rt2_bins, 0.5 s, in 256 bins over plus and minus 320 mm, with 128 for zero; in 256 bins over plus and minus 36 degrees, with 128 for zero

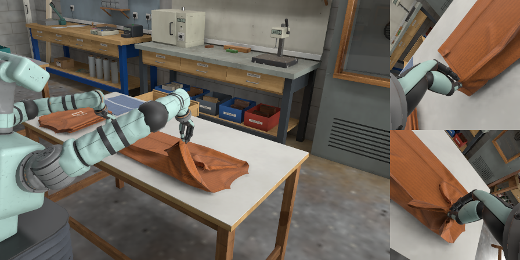R 653 -276 979, -20 1 -98, 98 -6 -20, 0, tips 17 39 102, 18 50 106, 6 42 103. L 665 189 881, -17 0 -99, -98 4 17, 0, tips 15 -38 102, 18 -49 105, 3 -43 102. Base. Camera -353 -1010 1575, 76 51 -40, 57 -82 3

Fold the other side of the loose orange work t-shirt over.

0 123 128 128 128 128 128 255 128 128 128 128 128 128 128 128 128 123 128 128 128 128 128 255 128 128 128 128 128 128 128 128 128 132 128 128
